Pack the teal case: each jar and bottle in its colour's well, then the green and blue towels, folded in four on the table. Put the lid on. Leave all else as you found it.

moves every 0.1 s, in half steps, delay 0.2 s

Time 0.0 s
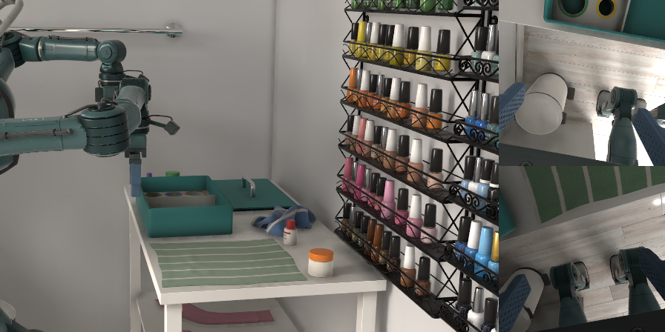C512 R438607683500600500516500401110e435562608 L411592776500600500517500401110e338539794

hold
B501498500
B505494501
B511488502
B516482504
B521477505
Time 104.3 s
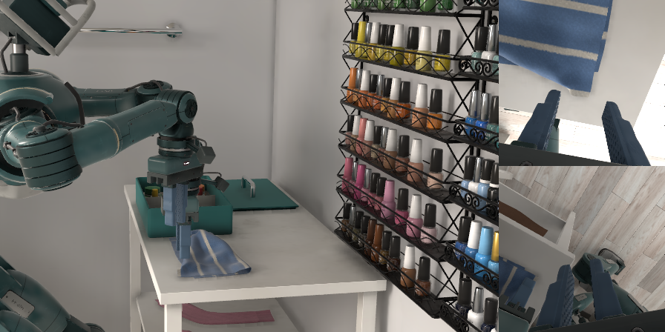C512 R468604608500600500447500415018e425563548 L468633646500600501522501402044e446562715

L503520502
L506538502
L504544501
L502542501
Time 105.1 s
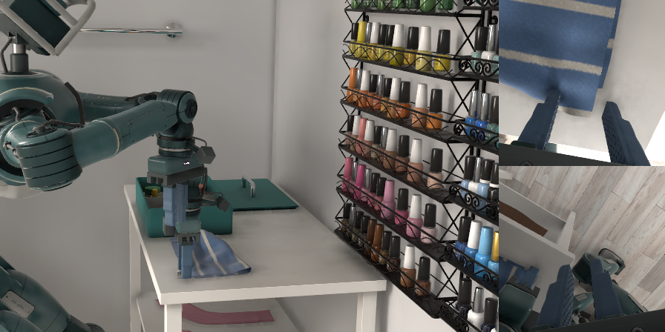C512 R468604608500600500447500415018e424563548 L469644646500600501521501402044e447568715

hold
L499504504500500500489
L498504509500500500478
L497504513
L496504512499500502490
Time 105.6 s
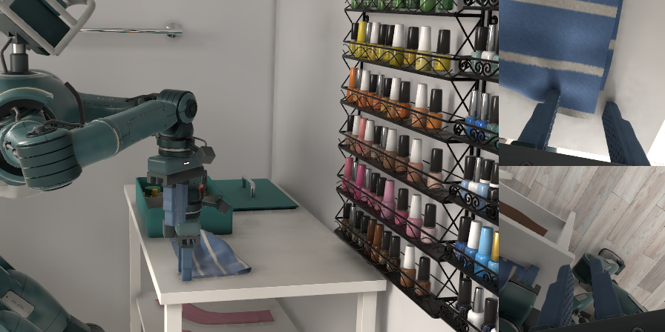C512 R468604608500600500447500415018e424563548 L469645646500600501521501402044e446569715

L497504510499500502490
L499504512500500500490
L497504513500500500490
L497504510498500499494
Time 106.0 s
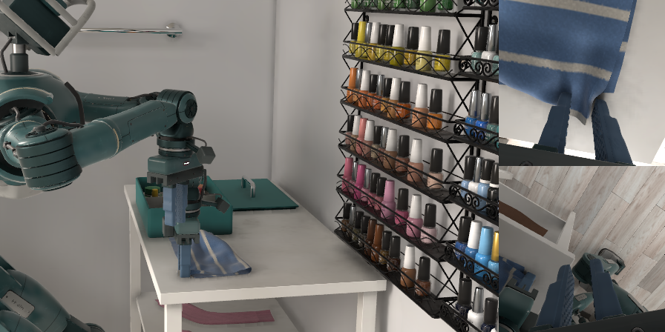C512 R468605608500600500447500415018e424563548 L469645649500600501521501402021e447569717

L498504509500500500494
L499502504
hold
hold
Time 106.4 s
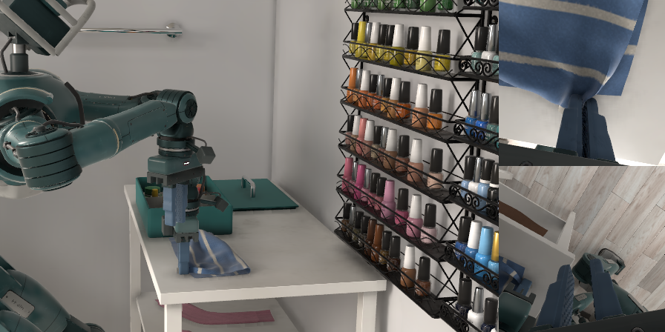C512 R468604608500600500447500415018e424563548 L468645651500600501521501402003e447568719

hold
R503508512500514500526 L506474505497504500500e501478508
R507516523500530500500 L513442510497512500500
R508522529500542500500 L524422524498520499500
R507524531500552500500 L533416539500528500500
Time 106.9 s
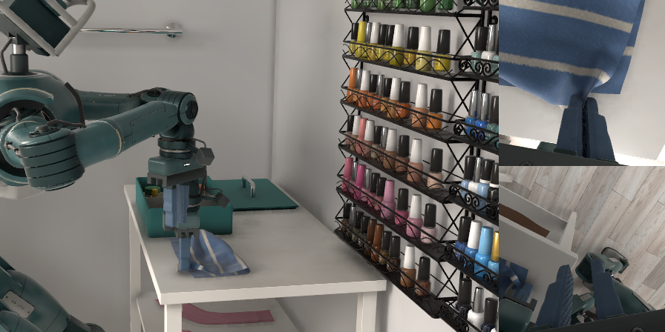C512 R468606610500600500441500420024e425563549 L469641652500600500519500402003e448566720

R507520531500554500500e528488516 L540424553499534502500
R506518528500552500500e525488514 L547434564499538502500
R506518525500552500500e521494512 L552442570500540500500
R506518525500554500500e521494512 L558450573501544498500
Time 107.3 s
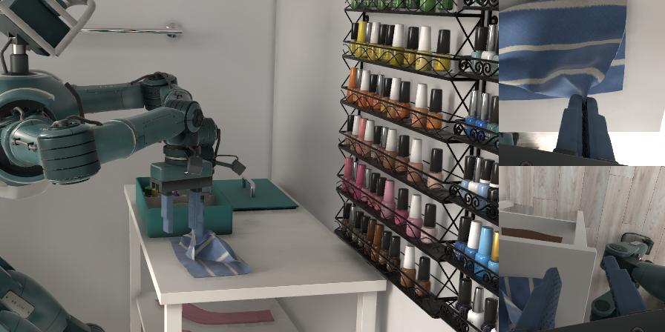C512 R470610616499600500417499444044e431561551 L476625659500600500500500400003e448558729

R508518526500554500500 L564462575500546500500
R508516526500552500500 L566472571500546500500
R505518526500552500500 L557484560500540500500
R506516525500554500500 L544490544501532498500
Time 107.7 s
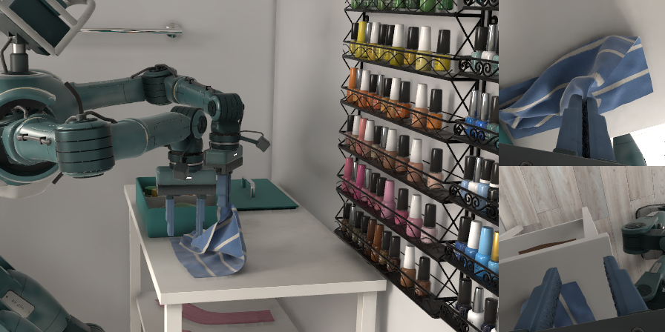C512 R471614622499600500401499486044e437560555 L490614677500600499464499407003e447555739

R506514525500554500500 L523496526501518498500
R506510525500554500500 L508498509
R505506526500554500500e522490520
R506504528501554498500e519486518
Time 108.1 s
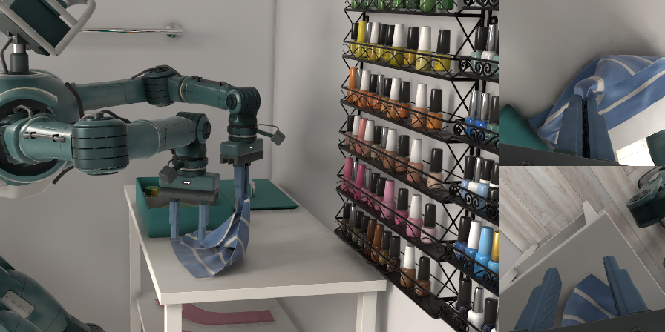C512 R473618628499600500403499526044e442559558 L498612685500600499447500416003e447556741

R508502526501552498500
R506500525500554500500
R506500525500554500500
R508500526500554500500
